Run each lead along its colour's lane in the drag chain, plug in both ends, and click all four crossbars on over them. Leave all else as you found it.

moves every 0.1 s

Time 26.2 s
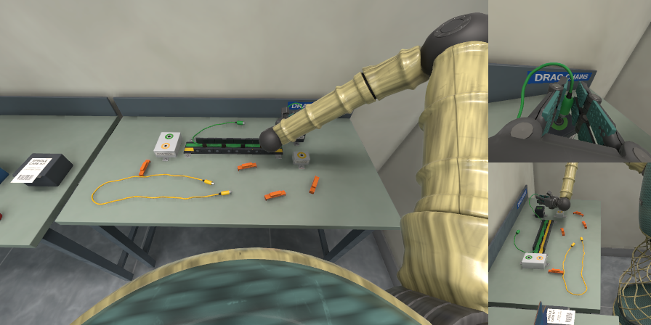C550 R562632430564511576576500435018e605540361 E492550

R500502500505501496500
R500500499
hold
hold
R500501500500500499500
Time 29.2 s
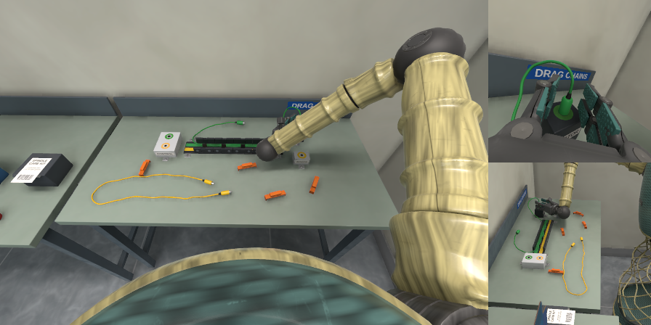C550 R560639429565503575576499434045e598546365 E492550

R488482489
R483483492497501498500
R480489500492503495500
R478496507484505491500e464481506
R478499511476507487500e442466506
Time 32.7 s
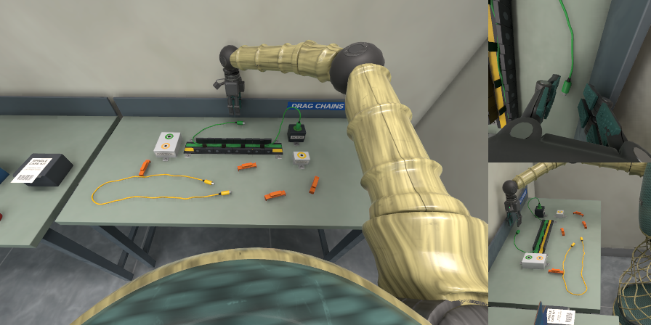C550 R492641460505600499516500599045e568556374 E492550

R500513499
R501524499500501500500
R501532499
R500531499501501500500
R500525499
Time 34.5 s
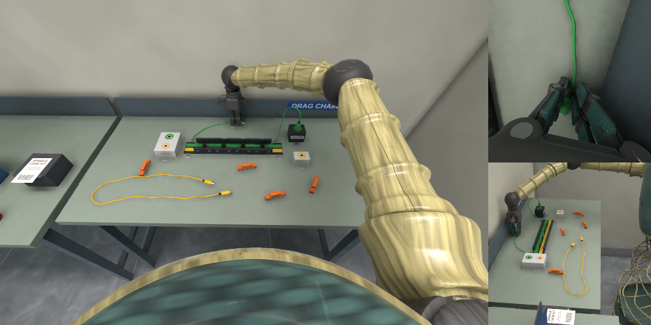C550 R492660459505600499517500599018e566566375 E492550

R500495500
R498489499
R491481495
R481478490
R468479484500499499500
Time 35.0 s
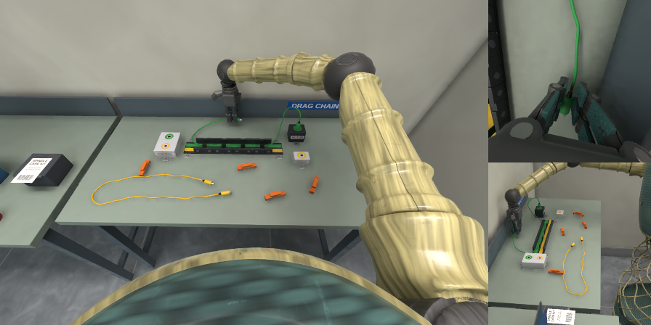C550 R487652456505600499517500599018e566562375 E492550

R458483480500498499500
R453485477500498500500
R453484477500500502500
R454483478501506507500
R454485480502511513500
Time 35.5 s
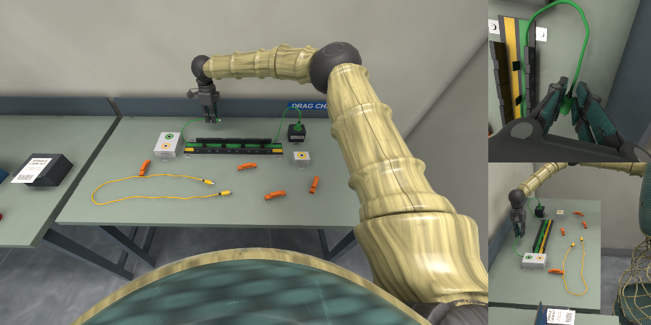C550 R462643445499600501521499598018e555556375 E492550

R460487484504515517500
R466490488506519520500
R473491492508521521500
R478493495509521521500
R481495497511520520500
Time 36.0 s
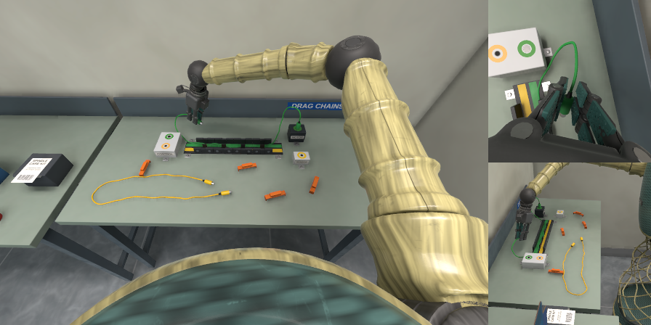C550 R446639440469593521554499584018e564553374 E492550

R483496497512520518500e515487496
R485496496512518516500
R486497495511516513500
R487498495511515511500
R486499494512516511500
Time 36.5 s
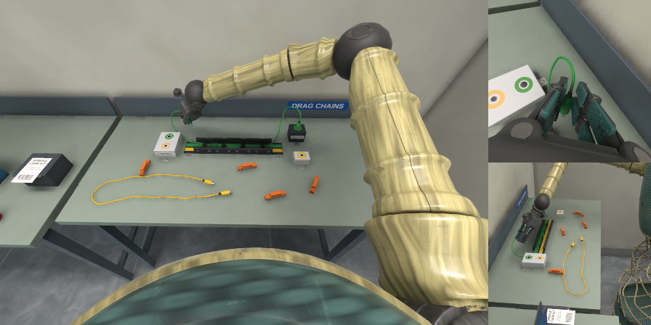C550 R438637438459576551578499563018e566546373 E492550

R486499493512516510500
R485499492514517510500
R483498491516519509500
R481498489518520508500
R480498487518521507500
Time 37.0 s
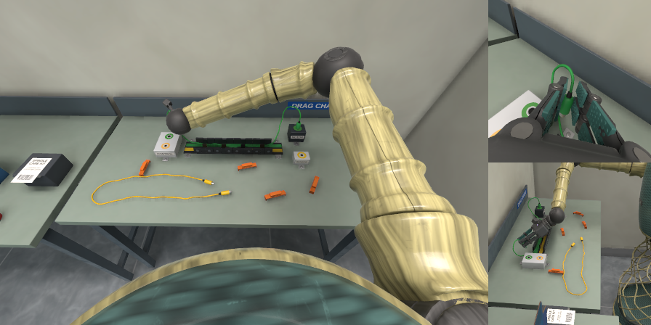C550 R429636433471551581594499534018e558559375 E492550

R481498485518520506500
R481499484518520504500
R482500484518520503500
R483500483517519501500
R486502485516515500500
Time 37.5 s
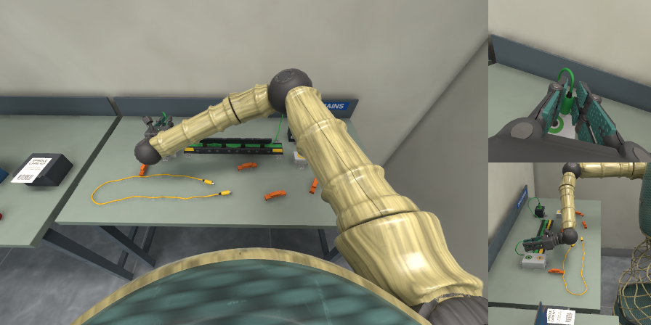C550 R419635425499521598600500501018e531571374 E492550

R491503489515511500500
R496505495512507499500
R499504498508503499500
R500502499504500500500
R501500500502500500500
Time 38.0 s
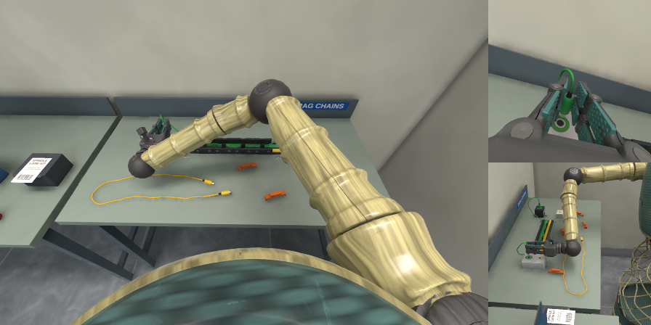C550 R417637423507505600600500493018e518576371 E492550

hold
hold
R500505499
R500510499501500500500
R500513499
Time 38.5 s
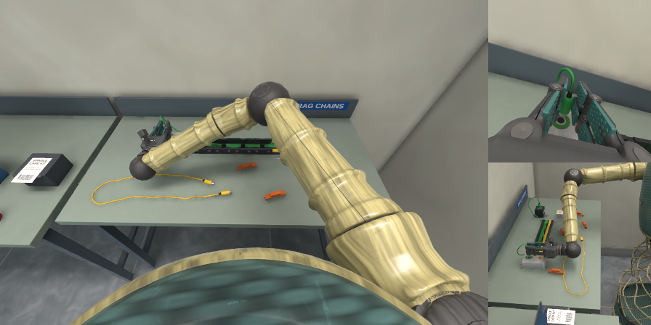C550 R418640423507504600600500493018e518578371 E492550

R500513500
R500511500
R500510500
R500513500
R500515500
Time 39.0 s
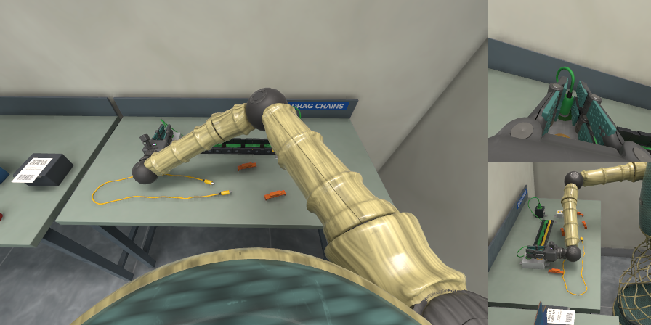C549 R417644423508502600600500492018e516582371 E492550

R500517501
R500518501
hold
R500515501
R500508501
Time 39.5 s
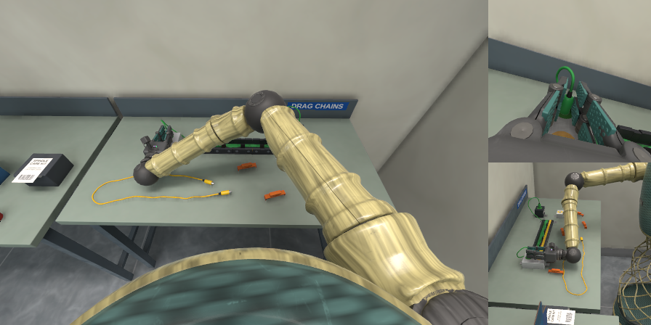C549 R417645423508501600600501492018e515583371 E492550

R500501501
R500499501
hold
hold
R500500500500500500526
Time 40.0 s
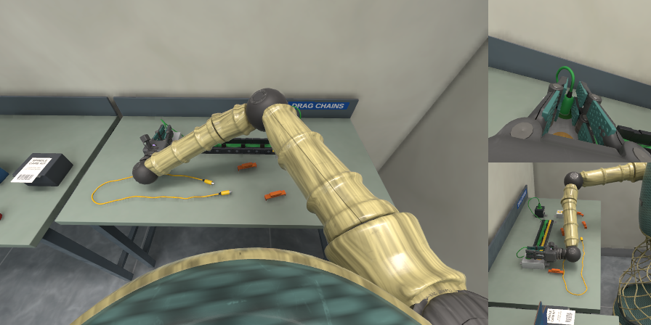C550 R418645423507504600600500493018e517582370 E492550

hold
hold
hold
R500499499
R500498494
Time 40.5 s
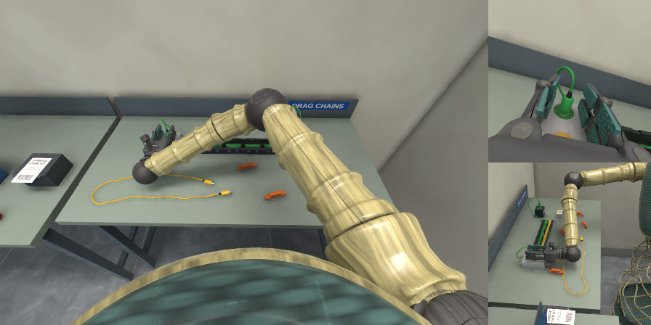C550 R418645423507503600600500493045e517582370 E492550

R500496488
R502494482499500499500
R506492478497501497500
R511492478491501491500
R515492480486502486500
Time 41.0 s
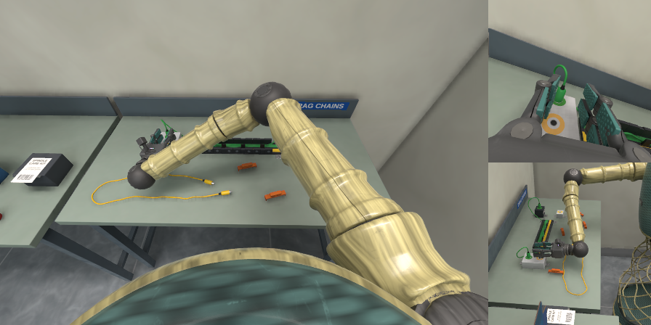C550 R421641412509512599599491492045e519578371 E492550

R518492482482502482500
R519494482478501480500
R518494483476499480500
R519494483476497481500
R519493482476495482500
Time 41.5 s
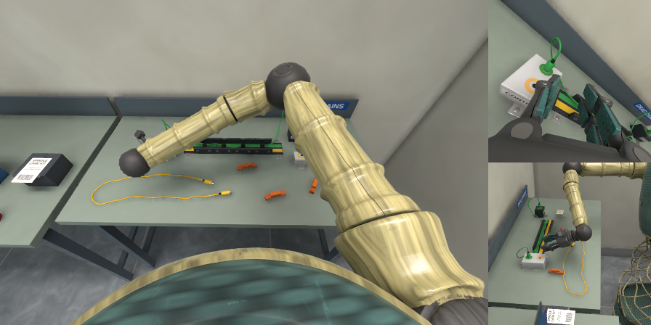C550 R431638402517546587590456506045e528567373 E492550

R519494482475494484500
R519494482474493485500
R519495481474492486500
R520495480474490489500
R520497480474489491500
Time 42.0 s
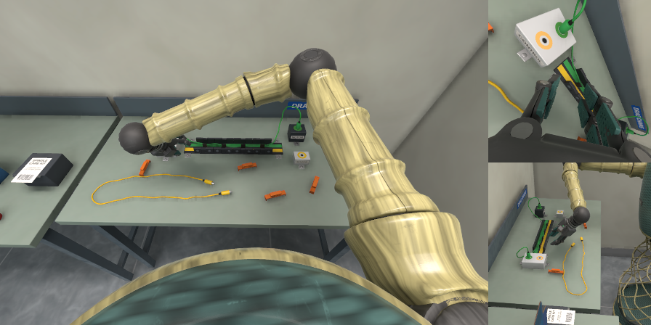C550 R441636392519577561574447543045e542560375 E492550

R520499480474488492500
R520500479473486494500
R520502479474485497500
R521503479474485499500
R521505479475485501500e538520500
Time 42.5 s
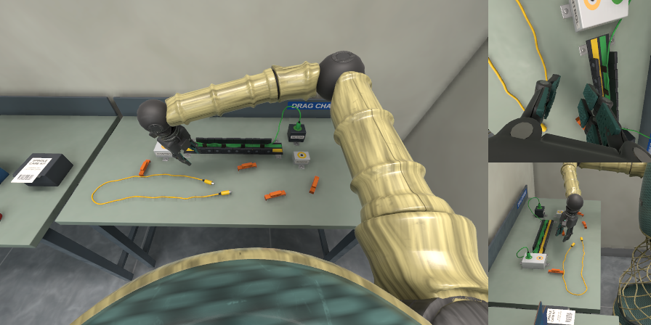C550 R451636380514596525554472580045e560562375 E492550

R520506479476485503500
R519508480479486504500
R518508482484489504500
R514507486490493503500
R509505490
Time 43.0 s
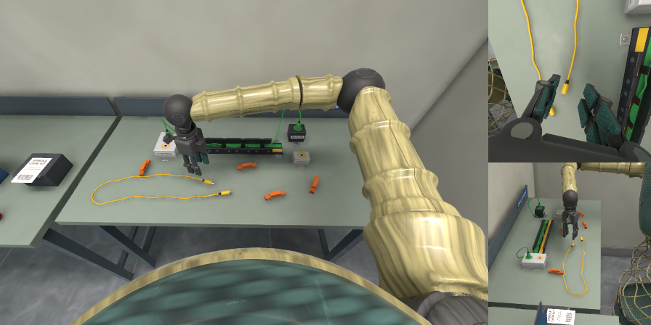C550 R460640371505600499537499593045e576571374 E492550

R505503495498499500500
R501501498
hold
hold
R500505500
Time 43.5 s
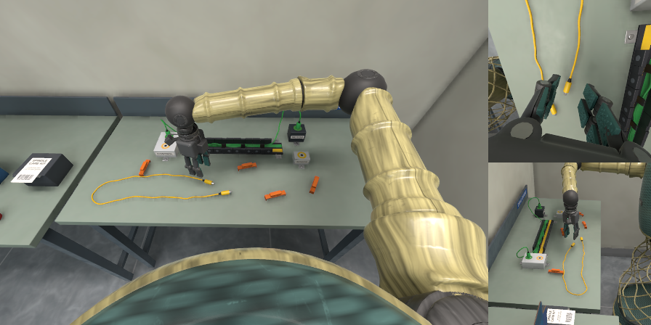C550 R461641370505600498537500593045e577572374 E492550

R500513500
R501524500500500501500
R501531499e503522499
R501531499
R500526499
